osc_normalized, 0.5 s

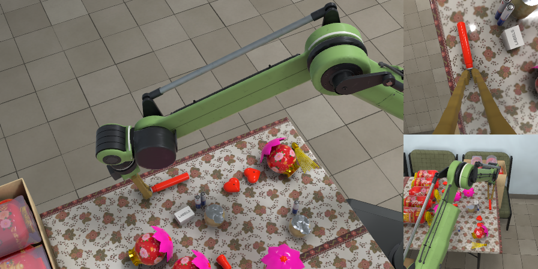R 822 310 19, -17 -16 -97, -71 71 0, 4. Camera 368 1065 1430, 21 -56 -80, -94 -34 -1

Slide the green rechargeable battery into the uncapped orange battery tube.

[0.009, 0.043, 0.360, 0.234, -0.231, 0.001, -0.01]
